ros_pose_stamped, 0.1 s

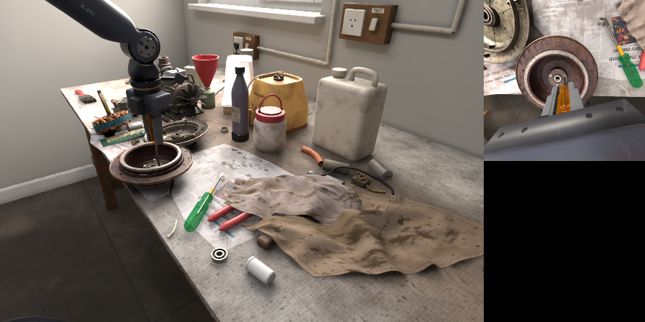R 583 10 123, 1 0 -100, 31 -95 0, 19. Base. Camera 348 -702 461, 50 71 -49, 82 -58 0
pose: {position: {x: 0.5831, y: 0.0096, z: 0.1232}, orientation: {x: -0.988, y: -0.157, z: -0.003, w: 0.001}}
gripper: {position: 0.0191}
base: {forward: 0.0000, left: 0.0000, turn_left: 0.000}

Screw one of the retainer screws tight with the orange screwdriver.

pose: {position: {x: 0.5831, y: 0.0103, z: 0.1235}, orientation: {x: -0.926, y: -0.378, z: -0.002, w: 0.001}}
gripper: {position: 0.0001}
